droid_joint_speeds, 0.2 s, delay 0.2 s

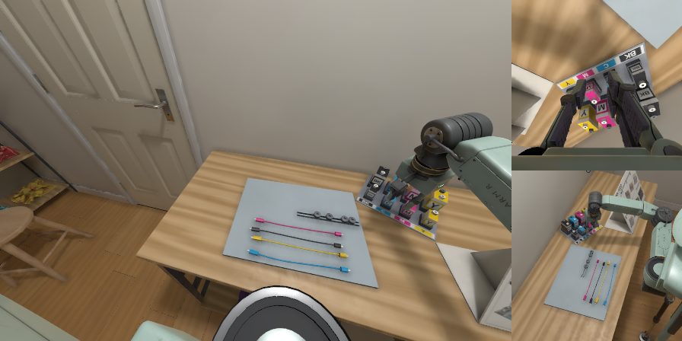R joints 84 100 -76 105 -91 95 -109, 676 -287 113, 17 -19 -97, 76 65 1, 32. Torso joints 588. Base. Head 19 43. Camera 234 27 523, 69 24 -68, 33 -95 0

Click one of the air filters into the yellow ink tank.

[-0.06, 0.12, -0.12, 0.31, 0.14, 0.03, 1.10, 0.73, 0.011, 0.000, 0.000, 0.00, 0.00, 0.00]
